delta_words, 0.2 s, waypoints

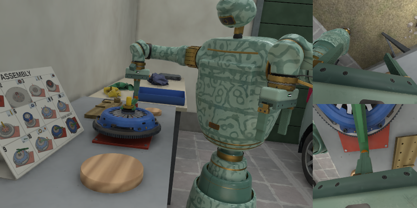R -78 233 1184, 0 100 0, -100 0 -1, 0. L 324 197 621, 0 100 -1, -78 -1 -62, 110. Base. Camera 386, 2 23 97, 100 -9 0

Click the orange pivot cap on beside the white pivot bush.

R right 1 down 9 away 1 tipaway 0 open 1 L right 0 B500500500
